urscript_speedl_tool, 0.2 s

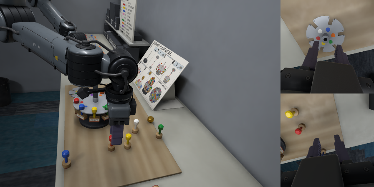R -28 367 414, 0 100 0, 21 0 -98, 34. L -271 448 907, 1 100 0, -16 0 -99, 39. Base. Camera 537, 5 48 88, 99 -11 0

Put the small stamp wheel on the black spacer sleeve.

speedl(in_tool([0.000, 0.000, 0.000, 0.00, 0.00, 0.00]), a=5) # right
rq_move(164) # right
speedl(in_tool([-0.017, -0.019, 0.057, 0.00, -0.02, -0.04]), a=5) # left
rq_move(148) # left
set_base([0.000, 0.000, 0.00])
